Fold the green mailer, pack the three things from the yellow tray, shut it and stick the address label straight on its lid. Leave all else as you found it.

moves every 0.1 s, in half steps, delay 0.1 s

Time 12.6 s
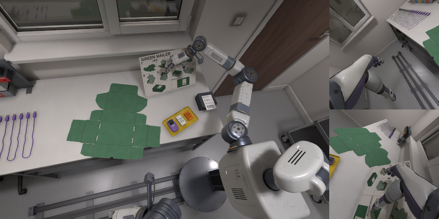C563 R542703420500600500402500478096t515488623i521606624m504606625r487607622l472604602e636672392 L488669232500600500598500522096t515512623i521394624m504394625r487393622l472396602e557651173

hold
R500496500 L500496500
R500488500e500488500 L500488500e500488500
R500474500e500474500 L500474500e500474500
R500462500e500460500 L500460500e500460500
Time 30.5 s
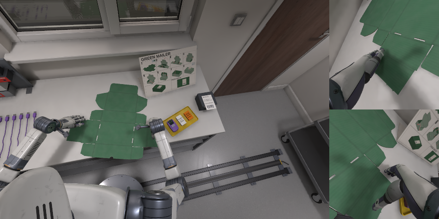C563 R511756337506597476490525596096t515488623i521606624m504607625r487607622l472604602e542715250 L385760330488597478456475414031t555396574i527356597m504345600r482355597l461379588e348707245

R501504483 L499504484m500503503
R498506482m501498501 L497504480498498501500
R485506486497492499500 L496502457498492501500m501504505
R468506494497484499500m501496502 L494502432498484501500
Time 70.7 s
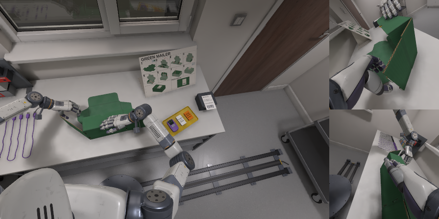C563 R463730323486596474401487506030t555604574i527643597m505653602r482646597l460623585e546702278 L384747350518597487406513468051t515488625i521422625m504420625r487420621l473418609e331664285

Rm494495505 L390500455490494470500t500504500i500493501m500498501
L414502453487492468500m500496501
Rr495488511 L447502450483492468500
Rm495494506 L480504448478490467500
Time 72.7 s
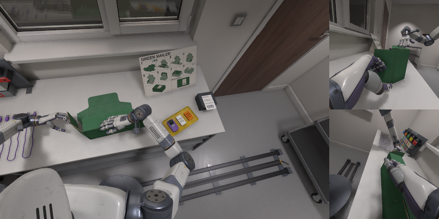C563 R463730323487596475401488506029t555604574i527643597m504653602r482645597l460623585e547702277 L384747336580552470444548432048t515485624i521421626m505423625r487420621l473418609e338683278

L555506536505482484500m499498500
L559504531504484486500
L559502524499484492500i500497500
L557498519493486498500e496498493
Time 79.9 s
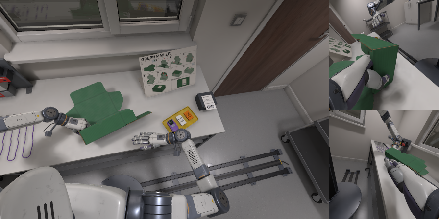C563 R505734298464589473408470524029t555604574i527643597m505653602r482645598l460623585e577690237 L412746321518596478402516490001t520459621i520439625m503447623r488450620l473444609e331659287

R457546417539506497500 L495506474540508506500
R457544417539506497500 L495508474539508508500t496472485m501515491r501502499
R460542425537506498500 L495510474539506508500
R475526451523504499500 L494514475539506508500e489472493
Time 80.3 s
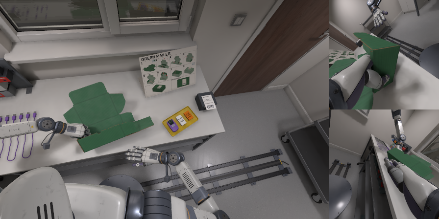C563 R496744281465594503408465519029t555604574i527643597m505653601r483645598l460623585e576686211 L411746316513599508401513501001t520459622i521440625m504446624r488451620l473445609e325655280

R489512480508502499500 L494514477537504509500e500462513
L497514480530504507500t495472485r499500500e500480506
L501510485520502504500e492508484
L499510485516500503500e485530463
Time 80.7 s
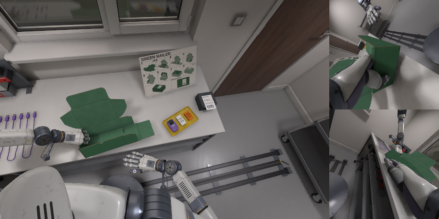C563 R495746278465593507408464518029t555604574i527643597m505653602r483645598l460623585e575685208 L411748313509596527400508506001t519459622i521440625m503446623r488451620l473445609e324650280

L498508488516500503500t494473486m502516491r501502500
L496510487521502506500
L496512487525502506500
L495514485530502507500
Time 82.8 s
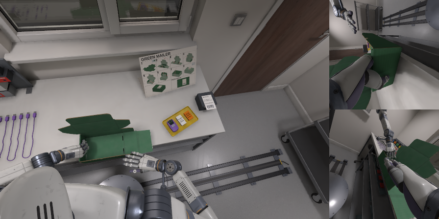C563 R495746278465593507408464518029t555604574i527643597m505653602r483645598l460623585e575685208 L409752306502572570401494509002t518460622i521441625m505445624r488449621l473445609e324680233

hold
hold
R493502498
R464514487500502500500 Lt491480490i500512495m500516490r500504498
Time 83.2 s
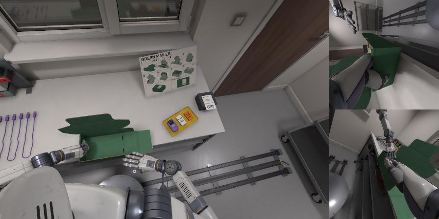C563 R494746278465593507408465518029t555604574i527643597m505653602r483645598l460623585e574685208 L409752306502572570401494509002t518460622i521441625m505445624r488449621l473445609e324680233

R431526477500506500500 Lt491485494i500509497m500513493r500503499
R409534469501508502500e442552471 Lt492489496i500506498m500510495
R407536468501506502500e432554468 Lt493491497i500504499m500509496
R409536467501506502500e427550466 Lt493492497i500503499m500508497r501502499
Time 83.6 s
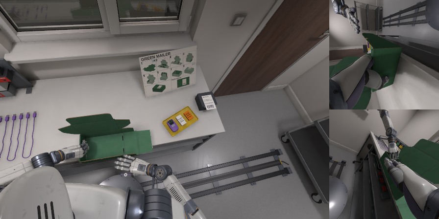C563 R481751273465593508409464522029t555604574i527643597m505653601r483645598l460623585e568691205 L409752306502572570401494509003t517461623i521441625m505445624r488449621l473445609e324680233

R409536469500506500500e423544467 L498512501505498503500t494493497i500503499m500507497
R407536468501508502500 L503510508505486509500t494494498i500503499m500506497r500502499
R412534471501506502500 L504510513504476513500t495495498i500502499e577586404
R427528484501506502500 L501514515505474515500t495495498e598596391
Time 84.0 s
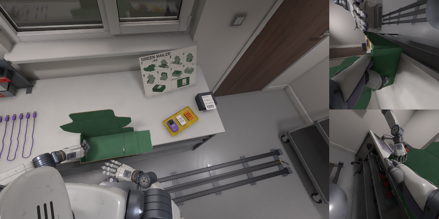C563 R463758267465593510411463526029t555604574i527643597m505653601r483645598l460623585e553701198 L409752306496572569400491503005t516462623i521440625m504445625r488448621l473445609e326683231

R448520503 L499518511504478511500m501506498e596576409
R470510518 L500524506503486508500m501505498e569548443
R486504526 L499530504t498493498e545528470
R494502532 L497534505501496504500t501493498
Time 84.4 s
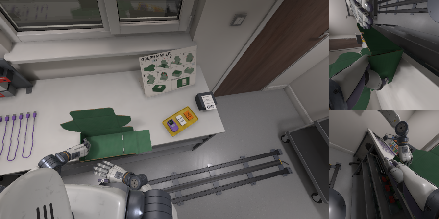C563 R453762268464593511411463527029t555604574i527643597m505653601r483645598l460623585e541707197 L409754308482570569402485490006t512465623i521442624m504446624r487449621l473445609e344698213

R495502529 L497540503t504491497i499503499m500503499r501500500
R496500520 L499542504503498501500m500502500r500499501
L499546504t504490497e526516489
L504546505505500503500
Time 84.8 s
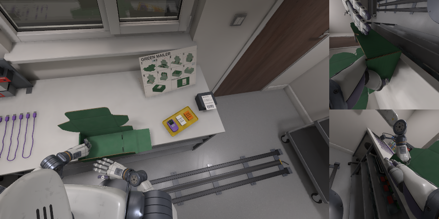C563 R453762271464593511411462527029t555604574i527643597m505653601r483645598l462622586e540708200 L409756308480572567402484489007t512467624i520444624m504448624r488449621l473445609e347700212

Rl497501499 L504544507
L491542505r500499500e525510479
R499498509l497502498 L478540503e518502471
Rl496501498 L482540504e520502472
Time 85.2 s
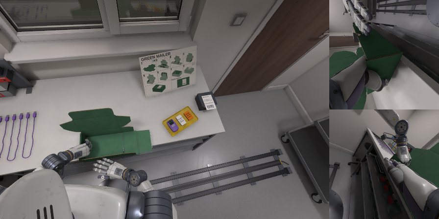C563 R453762271464593511411462527029t555604574i527643597m505653601r483645598l462624585e540709200 L409757308480574565402483489006t513467623i520444624m504447625r488448621l473445609e351702210

Rl496501498 L494540506r500501500e524506477
Rl496500499
Rl496501498
Lr500499500
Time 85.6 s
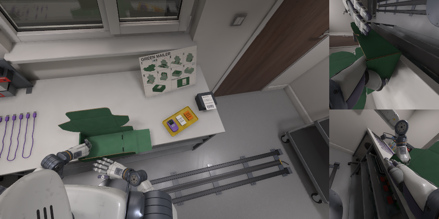C563 R453762271464593511411462527029t555604574i527643597m505653601r483645598l461623586e540709200 L409757308480574565402483488006t513467623i520444624m504447625r488449621l473445609e353703208

hold
hold
R514496487l496501497 L494526506t501495499m500501500e516502480
R535488471499500498500 L496512506t500501500i500501500m500501500r500501500e526504472
R566476484499498498500l499502497 L496498506t500502500i500498500m500498500r500499500l500498500e531504468
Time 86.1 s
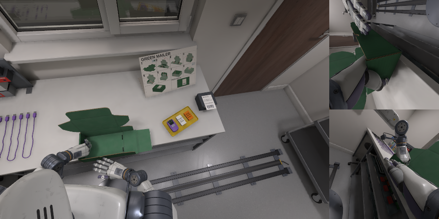C563 R454762270464593511411462527029t555604574i527643597m505653601r483645598l458623586e541708199 L409757308480574564402483489007t513467623i520443624m504447625r488448622l473445609e354704208

R590464512499494498500l502502498 L496488508t500504500i500496500m500496500r500496500l500495500e526502472
R605458530497494499500 L500488506t500510500i500488500m500488499r500483501l499486500
R607456536497494499500l502502498e590448535 L504490505506500498500t501521500i500480501m500478500r500473500l500477500
R607458536497494499500e581444534 L504476501490500495500t502522500l500481500
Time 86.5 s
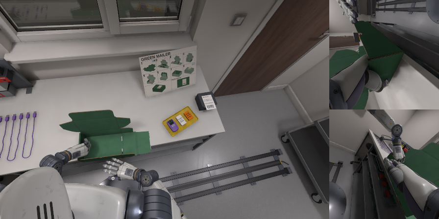C563 R470755271465593510410463524029t555604574i527643597m505653601r483645598l459624584e557699200 L408755308479571567402482488018t513472624i520438624m504441625r488442622l472439610e359705203

R605458536496492499500e574444538 L503458497475502489500t502512500m500487500r500489499l501488499
R594464546484492501500 L503448495468502487500t501499500m500495500r500497500
R581470559472492503500 L501448496464502487500i501499500l500498500
R564476563463492504500 L501448497464502487500
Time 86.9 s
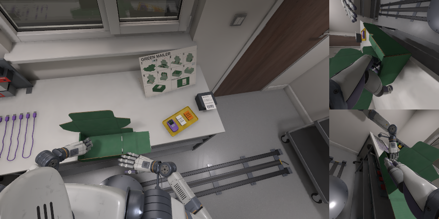C563 R492746280464593501409465522029t555604574i527643597m505653601r483645598l460625583e574688212 L409747307485582555401488491052t515489624i520422625m504421625r488420622l473419609e353705211

R548480562460492505500 L503448497464500487500e462498570
R538484557458492506500 L515456495464498487500e475502570
R536486557460492505500 L530468496464494487500e502516567
R534486558460492505500 L556486498466490488500
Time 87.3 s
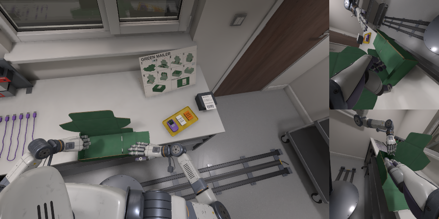C563 R502741291461588473409468526029t555604574i527643597m505653601r483645598l460625583e575692230 L411738305493594533400495493050t515486624i521421625m504421625r488420622l473418609e349706225

R536486562460492505500 L575506498469486489500
R536490570460492505500 L571538497474486492500
R534498577461494505500 L550570498482490496500
R526514590469494502500 L525594498491494497500
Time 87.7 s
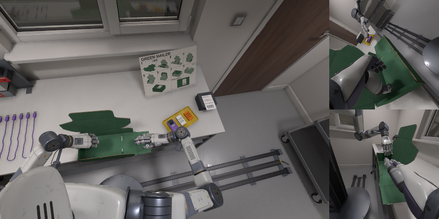C563 R510738303460575448409472529029t555604574i527643597m505653601r483645598l460625583e570696250 L425742304497599513401499485050t515486624i521421625m504421625r488420622l472418609e361714231

R517532600481496500500 L508598499
R503550602492498501500 L500580500
R492564594 L498554501
R475578576 L500528500
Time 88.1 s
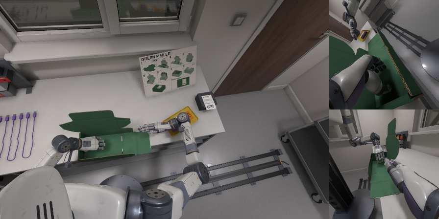C563 R512743320460568438408475531029t555604574i527643597m505653601r483645598l460625583e560698268 L427758304498600510401500483050t515486624i521421625m504421625r488420622l472418609e363715228

R462584557501500497500 Lt500499501i500498501
R467564534 Li500498501
L496518499t500498501i500497501
R501510502 Li500497501
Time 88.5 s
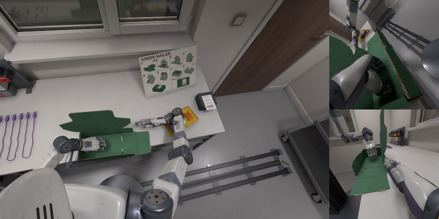C563 R506757332460567437408475531029t555604574i527643597m505653601r483645598l460625583e542697286 L427759304499599511401501483050t515487624i521423625m504421625r488420622l473418609e364715228

R502504499 Lt500498500i500497501
Li500496501
Lt501497500
Li501495501
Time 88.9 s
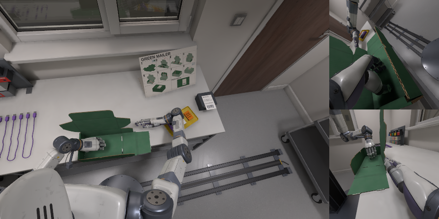C563 R506758332461568438408475531029t555604574i527643597m505653601r483645598l460625583e542697287 L427759304499599511401501483050t514487624i521423625m504421625r488420622l473418609e364715228

R501504504
Li501495501
Li500494501
hold
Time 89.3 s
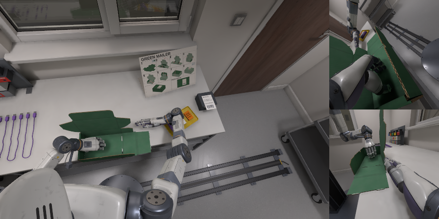C563 R506758332461568438408475531029t555604574i527643597m505653601r483645598l460625583e542697287 L427759304499599511401501483050t515486624i521422625m504421625r488420622l473418609e364715228

Lt501497500
Li501493501
R487502498
R455502486
R436502467500502500500 Lt501497500i501492500
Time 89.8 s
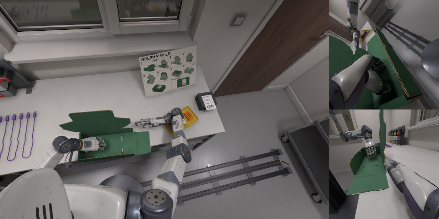C563 R505758332461568438408475531029t555604574i527643597m505653601r483645598l460625583e542698286 L427759304500599511401501483049t515486624i521422625m504421625r488420622l473418609e364715228

R449500441
R467500420e545530409
R471502415
R458502419i501500500 Li500493501
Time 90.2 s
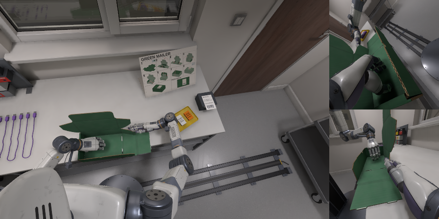C563 R495758319461568439408476532030t555604574i526644596m505653601r483645598l460625583e549706268 L427759304499599511401501483049t515486624i521421625m504421625r488420622l473418609e364715228

R444502428 Li500492501
R431502441i502499501
R420502462m501499502 Lt501497501
R413500487
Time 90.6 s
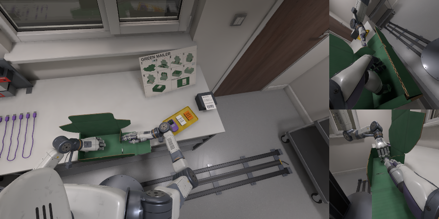C563 R485759306460568439408475532030t555604574i527644597m504653601r483645598l460625583e551708258 L427759304499599511401501483049t515486624i521422625m504421625r488420622l473418609e364715228

R420500514 Li500491501
R443486526i499500500m500501500r500501499
R478450510
R508418487l499500500
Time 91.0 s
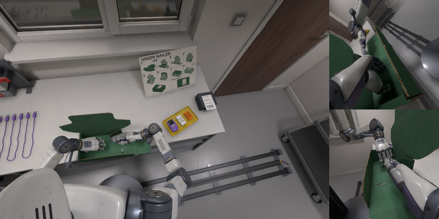C563 R469757306461568438408475531030t555604574i527643597m505654602r483645597l460624584e544711260 L427759304499599511401501483049t515485625i521421626m504421625r488420622l473418609e364715228

R531414466m500500499e564478466
R546434455m500501499r500501499l499500499 Lt502499499
R564468445m500500499r499500500 Li501491500
R576494436r500499501l500501499
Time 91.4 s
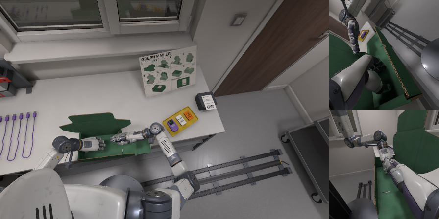C563 R474742300461569439408475531030t555604574i526643597m505654602r483646597l460624585e554708254 L427759304499599511401501483049t515485625i521422626m504421625r488420622l473418609e364715228

R581508433l500501499 Li501490500
R584510429l500501498
R583508432l500501498
R574518439
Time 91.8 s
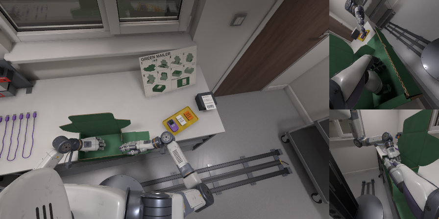C563 R490742287460568439408475532029t555604574i526643597m505653602r482645598l460623585e567701240 L427759304500599511401501483049t515486624i521421625m504421625r488420622l473418609e363715228

R558538453l500501499
R537562471l500501498
R517580488 Lt502499501
R501576510 Li500490501
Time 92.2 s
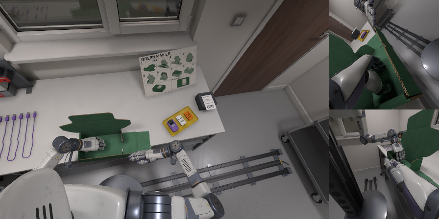C563 R503751276460568439409475532030t555604574i526643597m505653602r483645598l460622586e571697231 L427759304500599511401501483049t515485624i521421625m504421625r488420622l473418609e363715228

R489546548
R475514576
R456500582r499501499
R441500570r498501498
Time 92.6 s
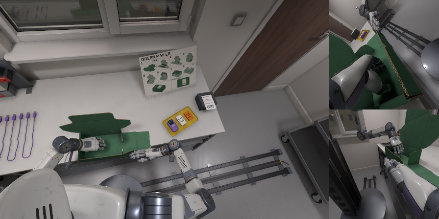C563 R500759283460568438409475531030t555604574i526643597m505653602r484644599l460621587e565703238 L427759304499599511401501483049t515485625i521421626m504421625r488420622l473418609e364715228

R426500555m500499501 Li501489500
R417502534m498500500
R410502509 Lt502500500
R417502486
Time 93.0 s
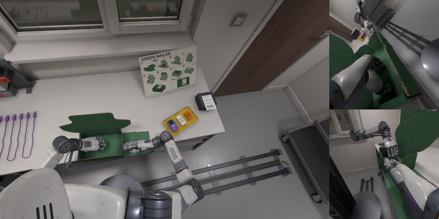C563 R484759294460568438408475531029t555604574i526643597m504652603r482645597l460621587e554709248 L427759304499599511401501483049t515485625i521421625m504421625r488420622l473418609e364715228

R433500464m500502499r500500501 Lt501500500i500489500
R453486461i501500500l500502498
R481450487
R507422515502502499500e532478506 Li500489500
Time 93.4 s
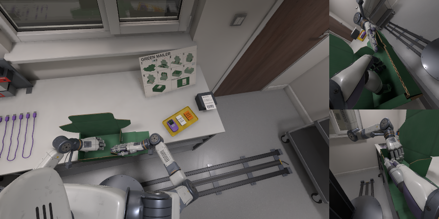C563 R472757288460568438408475532030t555604574i526643597m504654602r482645597l461622587e552711245 L427759304499599511401501483049t515485624i521420625m504421625r488420622l473418609e364715228

R529416522506504500500m500497503r500501499
R544440506513506502500m500499500r501500500l500500499 Lt502501500
R564478483522510501500r500499500
R580508467530514501500m500502498r500499500 Li501491500
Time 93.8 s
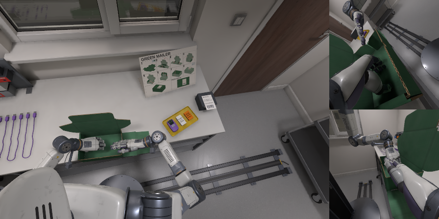C563 R478742290458572445409473533029t555604574i527643597m504652604r483645598l461622586e562704240 L427759304499599511401501483050t515485624i521419625m504421625r488420622l473418609e364715228

R586522460532516502500l499500500
R582524462532516502500l499500500 Lt501501501i501492501
R577530466534516499500l500500499
R570538470535516497500l500502497
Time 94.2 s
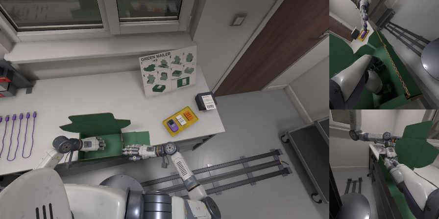C563 R495746283453582467414464536030t555604574i527643597m504654602r482645597l460621588e572694221 L427759304499599511401501483050t515486624i521420625m504421625r488420622l473418609e364715228

R559548474534514495500
R545556478532514495500 Li500492500
R536562482533512493500
R532564483533512491500
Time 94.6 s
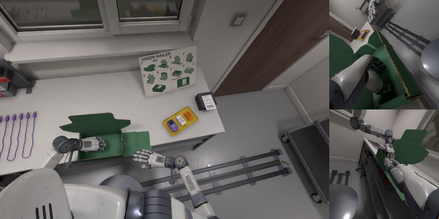C563 R505755279452587490416459535030t555604574i527643597m504654602r482645597l460623585e571691209 L427759304499599511401501483050t515486625i521420626m504421625r488420622l473418609e364715228

R532566483533512491500 Li501493500
R527556487529510492500
R516534492517506494500
Lt501501500
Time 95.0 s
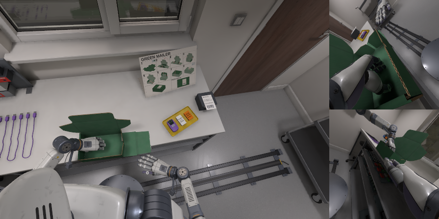C563 R512768276458589515417455532030t555604574i527643597m504654602r482645597l460623585e561694197 L427759304499599511401501483050t515486625i521420625m504421625r488420622l473418609e364715228

hold
hold
R499500503 Li501494500
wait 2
R499498504 Li500494501
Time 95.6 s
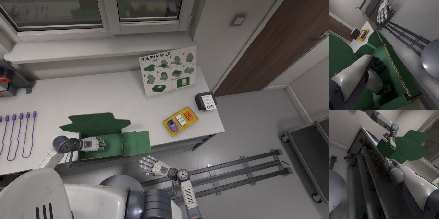C563 R512769276458589516417455532030t555604574i527643597m504654602r482645597l460623585e561693197 L427759304499599511401501483050t515486624i521420625m504421625r488420622l473418609e364715228

Li500495501
hold
hold
R488536489501516504500
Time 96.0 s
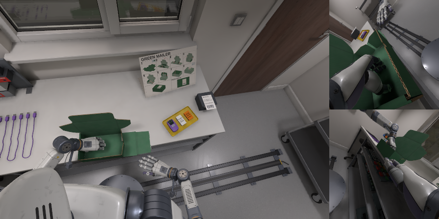C563 R512768277458589516416455532030t555604574i527643597m504654602r482645597l460623585e561693197 L427759304499599511401501483050t515486624i521420625m504421625r488420622l473418609e364715228

R476570479504532505500 Lt501500500
R466590469504540507500
R466582480504538505500 Lt501499500i501494501
R467552507501526504500e437530494
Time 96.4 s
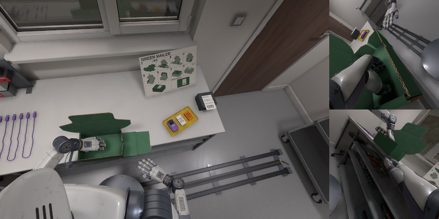C563 R507783272460587528428451549030t555604574i527643597m504654602r482645597l460623585e543701189 L427759304499599511401501483050t515486624i521420625m504421625r488420622l473418609e364715228

R470518544501514502500e476524517 Li501495501
R473496564500506500500
R472490562 Lt501499501
R483474544499498498500
